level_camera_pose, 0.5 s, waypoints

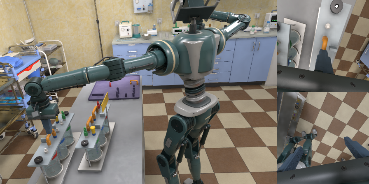R 422 393 1560, 0 100 0, 78 0 63, 110. L -407 522 692, -1 100 1, -100 -1 1, 0. Base. Camera 731, -3 46 89, 100 5 0
R606598640500600500578500563110 L398631423499600501400499501000 B500500500

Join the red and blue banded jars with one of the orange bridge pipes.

R605598640500600500578500563110 L398631423500600500400500501000
